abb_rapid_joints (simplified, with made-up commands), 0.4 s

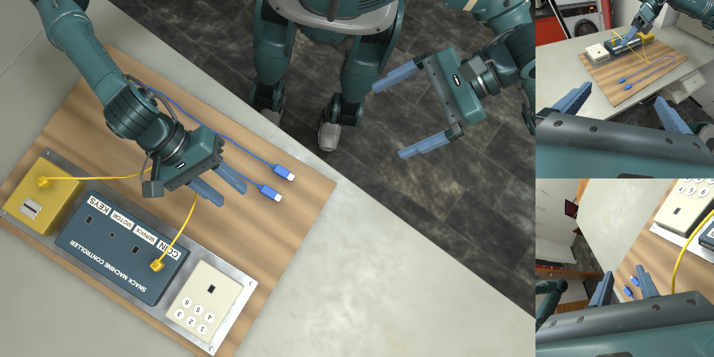R joints 84 52 -69 103 -75 58 24, 518 -107 1206, 30 71 -64, 50 -69 -52, 40. L joints 49 44 -6 141 -92 89 6, 357 125 1275, 47 -72 -51, -87 -45 -17, 110. Torso joints 492. Base. Camera 628 -25 2016, -18 -3 -98, -21 98 1
T_ROB_R: MoveAbsJ [84.3,51.9,-69.3,102.8,-75.1,58.5,24.1], v10, fine, tool0;
T_ROB_R: g_MoveTo 39.8;
T_ROB_L: MoveAbsJ [48.7,43.7,-5.9,140.8,-91.6,89.2,5.8], v10, fine, tool0;
T_ROB_L: g_MoveTo 110.0;
Set_torso [492.2];
Set_base [0.0,0.0,0.0];

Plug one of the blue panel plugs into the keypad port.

T_ROB_R: MoveAbsJ [73.7,53.7,-70.8,111.1,-80.8,47.2,-7.3], v200, fine, tool0;
Set_base [-0.1,0.1,0.0];
